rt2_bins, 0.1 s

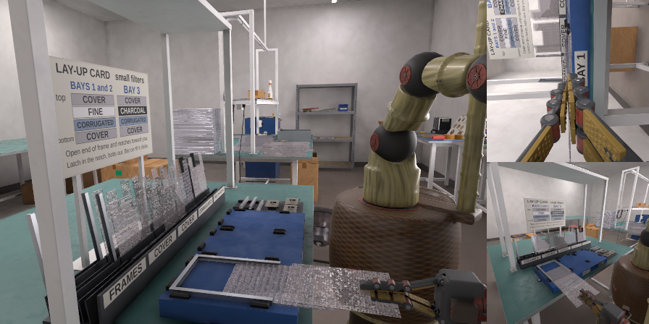R 463 179 802, 56 -83 -2, -1 2 -100, 0. Base. Camera 1003 461 1152, -63 -76 -17, -77 64 -2

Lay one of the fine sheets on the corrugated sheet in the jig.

0 130 125 127 128 128 128 255 128 128 128
